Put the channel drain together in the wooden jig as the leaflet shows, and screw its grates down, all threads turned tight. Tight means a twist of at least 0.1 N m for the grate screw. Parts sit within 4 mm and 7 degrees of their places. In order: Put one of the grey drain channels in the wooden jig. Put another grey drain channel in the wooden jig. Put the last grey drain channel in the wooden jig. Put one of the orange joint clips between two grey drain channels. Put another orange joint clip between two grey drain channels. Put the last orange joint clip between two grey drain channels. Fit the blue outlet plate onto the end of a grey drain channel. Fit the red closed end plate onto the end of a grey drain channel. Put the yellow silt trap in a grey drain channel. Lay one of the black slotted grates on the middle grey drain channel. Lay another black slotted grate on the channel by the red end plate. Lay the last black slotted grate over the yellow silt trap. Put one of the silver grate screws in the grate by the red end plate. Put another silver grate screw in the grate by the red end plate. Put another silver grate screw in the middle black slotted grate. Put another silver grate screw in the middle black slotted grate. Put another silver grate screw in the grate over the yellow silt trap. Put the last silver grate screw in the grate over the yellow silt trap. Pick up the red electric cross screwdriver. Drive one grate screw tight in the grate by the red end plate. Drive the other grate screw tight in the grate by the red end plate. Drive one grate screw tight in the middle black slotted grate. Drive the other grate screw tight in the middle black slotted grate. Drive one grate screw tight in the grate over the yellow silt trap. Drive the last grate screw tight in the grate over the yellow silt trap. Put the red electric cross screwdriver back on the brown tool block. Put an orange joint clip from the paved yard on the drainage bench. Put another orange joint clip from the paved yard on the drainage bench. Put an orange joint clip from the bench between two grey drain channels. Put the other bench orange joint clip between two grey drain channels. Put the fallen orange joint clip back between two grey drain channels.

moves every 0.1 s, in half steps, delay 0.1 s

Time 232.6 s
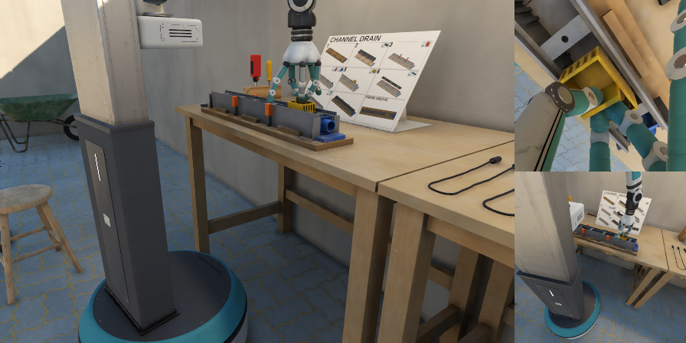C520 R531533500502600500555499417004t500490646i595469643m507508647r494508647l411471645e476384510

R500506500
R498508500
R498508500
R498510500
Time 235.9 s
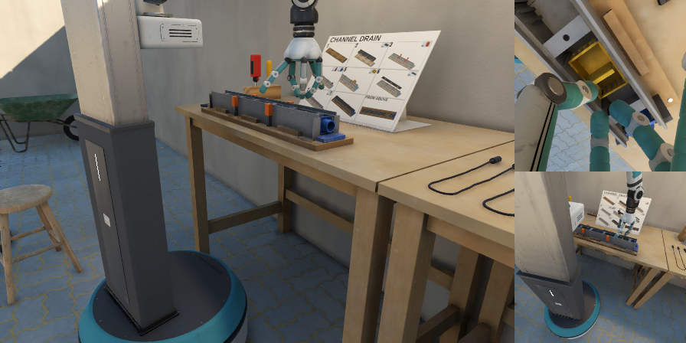C520 R531530500501600500555499417018t500483646i608465634m510514647r490513647l388464630e474383511

R498494500i504499496l499500500
Ri503499497
Ri503499497
hold
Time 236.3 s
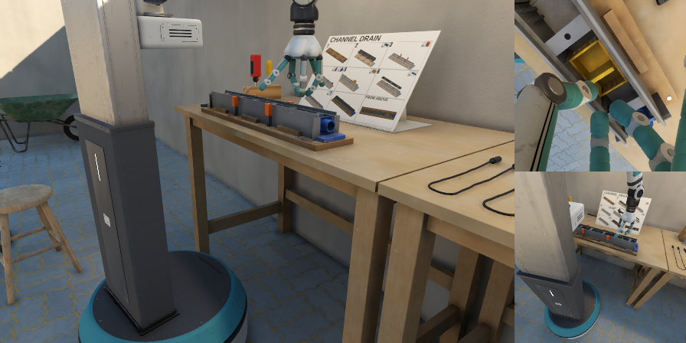C520 R531529500500600500555500417018t500483646i610464632m510514647r490513647l388464630e474383511

Rl499499499
Ri503499497
R501500506500494500500t500497500i503499497m502503499r498503499
R505502519500480500500t500493500m504505499r496506499
R508502533500470500500t500490500m506508500r495508500
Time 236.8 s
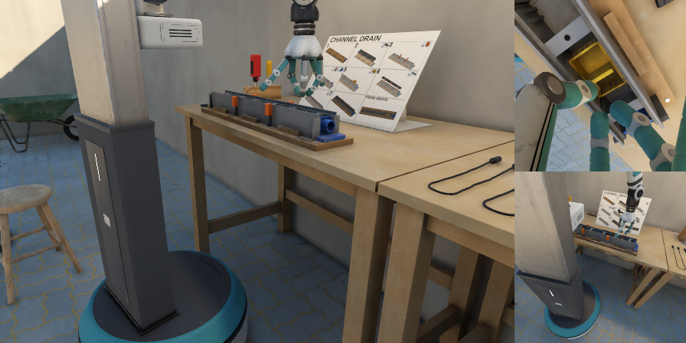C520 R532530502500600500561500421023t500480646i611464631m511516646r488515646l387463629e475383512

R512502540500464500500t500489500m507509500r494510500
R513502542500460500500t500489500m507510500r493510500
R513502544500458500500t500489500m507510500r493510500
R515504544500458500500t500489500m507510500r493510500
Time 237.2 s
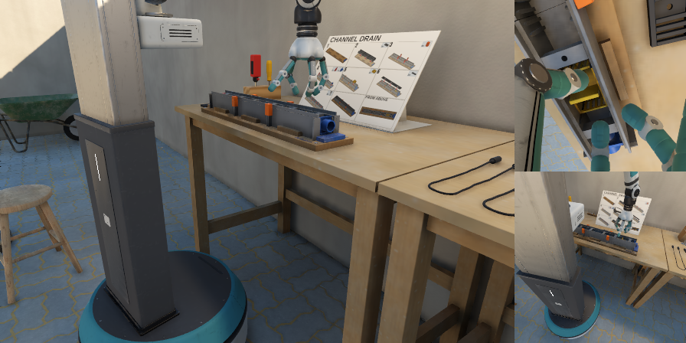C520 R535530511500600499581500442050t500466646i611464631m519526646r481527646l387463629e477384517

R515504544502460500500t500489500m507510500r493510500
R514506546502460500500t500491500m506508500r494508500
R514508548500460500500
R516510547500460500500
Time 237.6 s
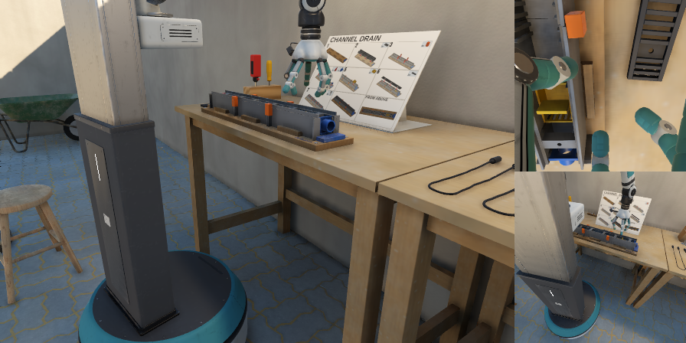C520 R539532521500600500595500470074t500455646i612464630m526536646r474536646l387463629e480387521

R514512546500460500500
R513512544502460500500
R513514544502460500500
R513516544500460500500
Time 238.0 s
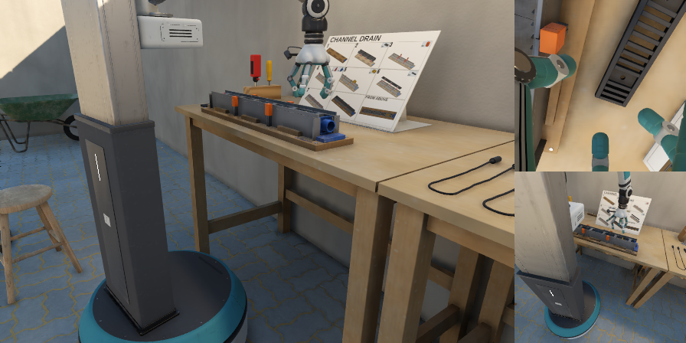C520 R543535532500600500600500501076t500454646i612464630m527537646r473537646l387463629e483390527

R511518543500460500500
R508518541502460500500
R508520541502460500500
R507518535500464500500
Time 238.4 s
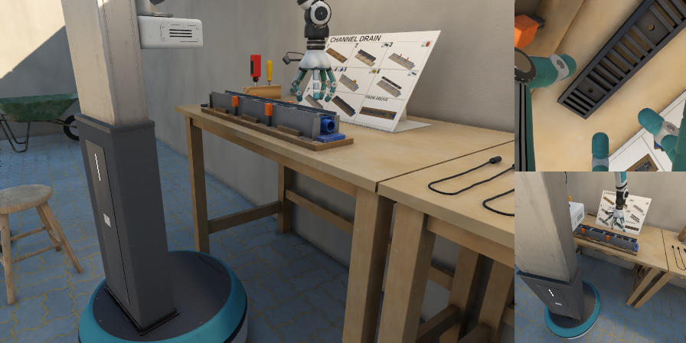C520 R546540541499600500595500532076t500454646i612464630m527537646r473537646l387463629e487395532

R505516528500470498500
R501510518501480498500
hold
R498498500500500500500
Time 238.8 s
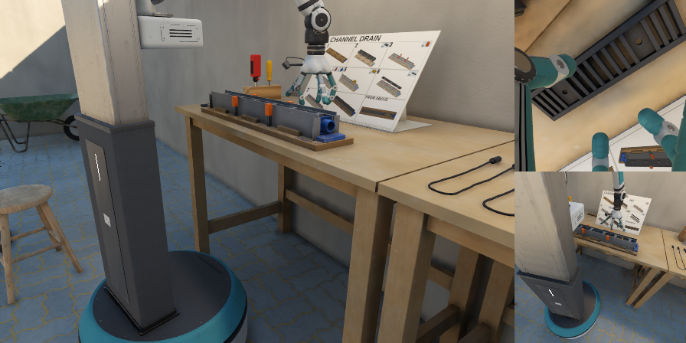C520 R547543546500600500589500546076t500454646i612464630m527537646r473537646l387463629e488397534

hold
hold
R498522499
R498546499
